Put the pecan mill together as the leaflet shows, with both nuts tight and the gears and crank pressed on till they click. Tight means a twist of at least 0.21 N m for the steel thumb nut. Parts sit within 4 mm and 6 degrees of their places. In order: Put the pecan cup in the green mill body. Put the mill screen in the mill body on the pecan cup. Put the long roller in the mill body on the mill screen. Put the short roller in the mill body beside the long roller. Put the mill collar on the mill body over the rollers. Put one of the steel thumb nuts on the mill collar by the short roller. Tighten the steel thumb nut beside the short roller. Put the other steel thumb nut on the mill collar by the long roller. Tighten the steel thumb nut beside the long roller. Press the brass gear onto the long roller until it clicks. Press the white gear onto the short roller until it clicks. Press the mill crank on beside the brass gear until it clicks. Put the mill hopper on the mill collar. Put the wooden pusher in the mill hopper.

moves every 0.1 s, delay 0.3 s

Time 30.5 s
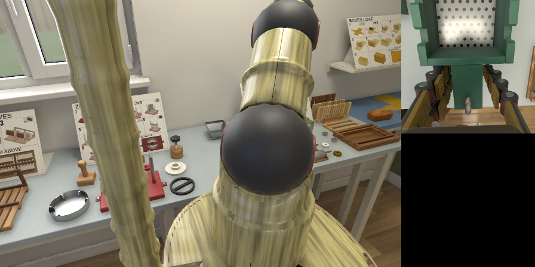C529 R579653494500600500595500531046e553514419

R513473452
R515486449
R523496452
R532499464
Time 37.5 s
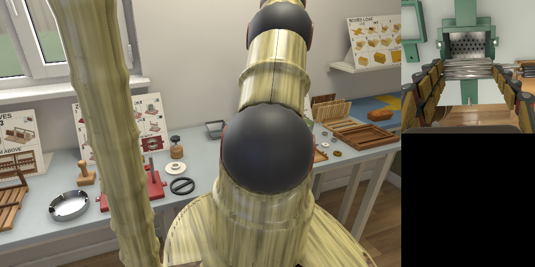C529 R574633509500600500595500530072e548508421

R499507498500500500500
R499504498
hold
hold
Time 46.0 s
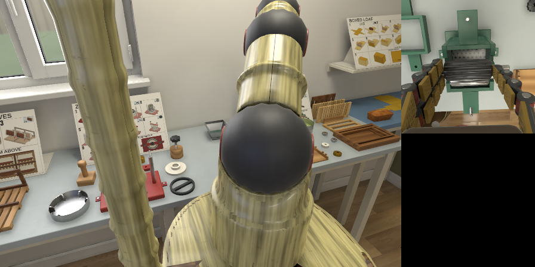C529 R571631516500600500595500530072e546513423

R499501500
R500506502
R500510502
R500509501
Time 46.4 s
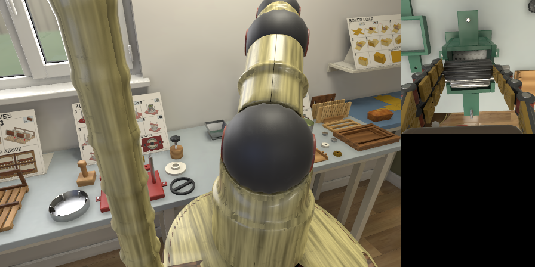C529 R571631516500600500595500530072e546514424

R500508499
R499507498
R499504497
hold
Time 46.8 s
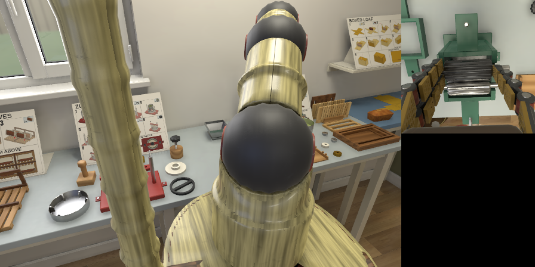C529 R572636517500600500595500530072e547518425

hold
hold
hold
R500497499
Re502510507
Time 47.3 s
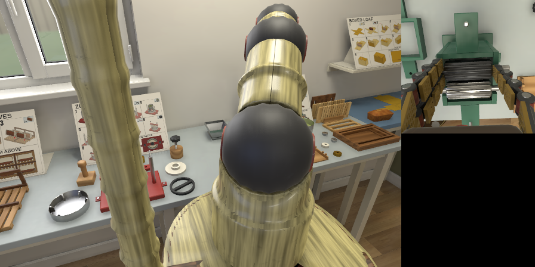C529 R572638517500600500595500530072e547520425

hold
hold
hold
R499497499500501500513
hold
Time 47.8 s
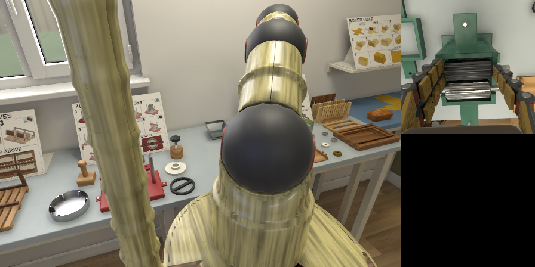C529 R572638517500600500595500530072e547520426

hold
hold
hold
hold
R499499498
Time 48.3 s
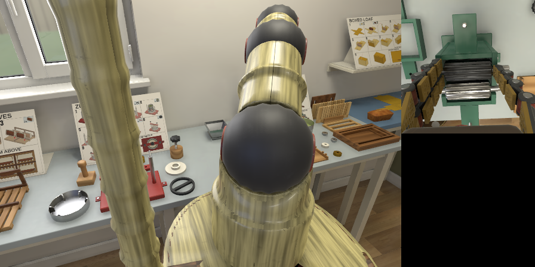C529 R572638518500600500596500529077e547520426

hold
hold
hold
R499484498
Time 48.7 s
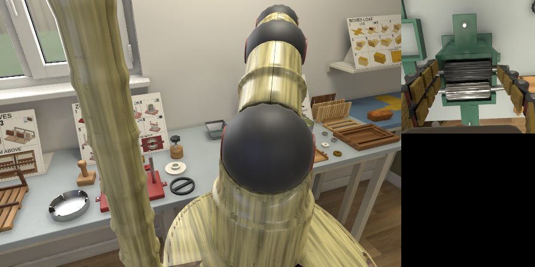C529 R572638518500600500596500529085e547520426

R497471497500500500524
R488462498
R475467496
R460478497
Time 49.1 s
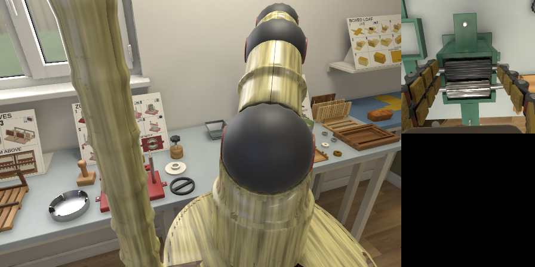C529 R572635518500600500596500529085e547519426

R450490497
R445499497
R446503496
R451512496
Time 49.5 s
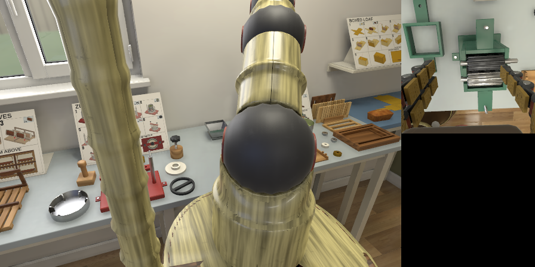C529 R560624517500600500596500529098e542508423

R457524496
R471538497
R485545499
R496548498
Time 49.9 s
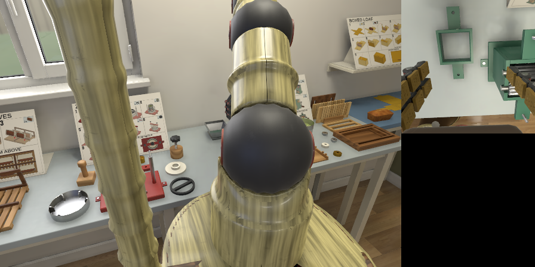C529 R539628515500600500596500529109e530505423

R499544498501499500500
R500535498
R499525498
R500512499
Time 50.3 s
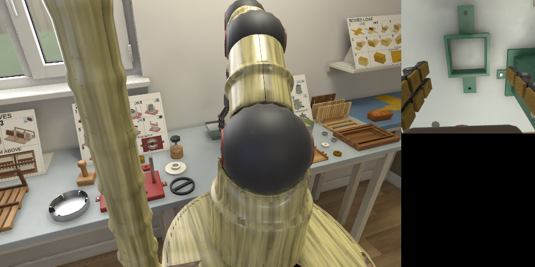C529 R533647515500600499596500529109e527516427

hold
hold
hold
R499507498
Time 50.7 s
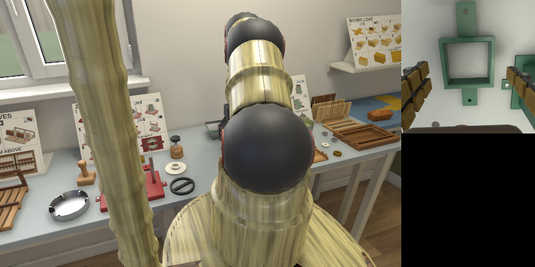C529 R533657515500600500595500530109e527524429

R499515499
R499519498
R500515499
R500513499
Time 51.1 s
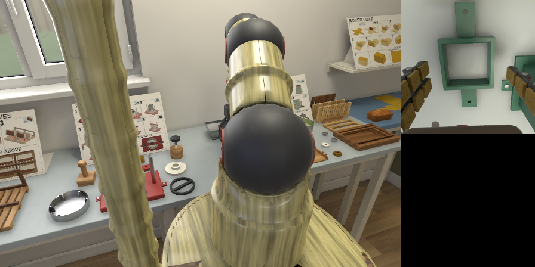C529 R533659515500600500595500530109e527525429

R500512497
R499507498
hold
hold
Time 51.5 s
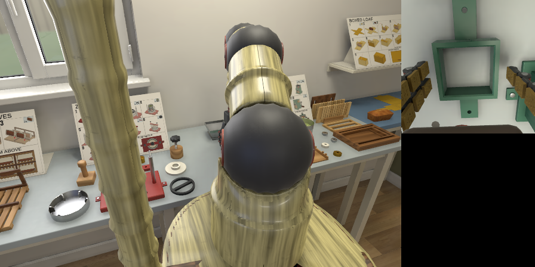C529 R534666515500600500595500530109e527531431

R500497498500500500472
hold
R499498499
R499498499
hold
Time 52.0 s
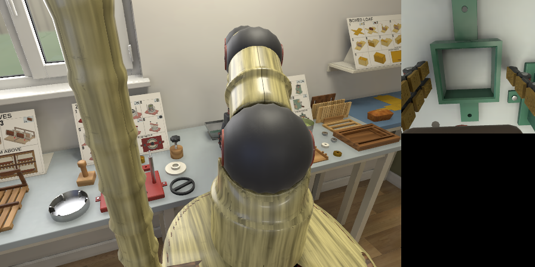C529 R534668515500600500595500530109e527533431

hold
hold
hold
hold
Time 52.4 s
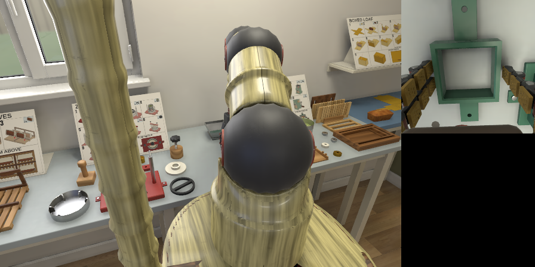C529 R534668515500600500595500530095e527533431

hold
hold
hold
R499484499
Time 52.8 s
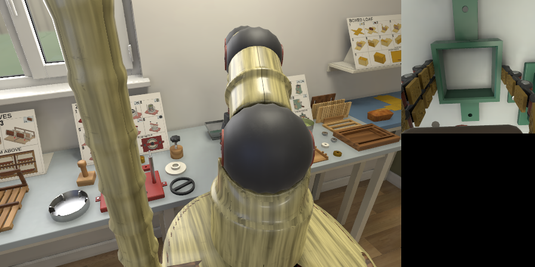C529 R534668515500600500595500530091e527533431

R499468499
R499450500
R499442497
R499438497
R501438498
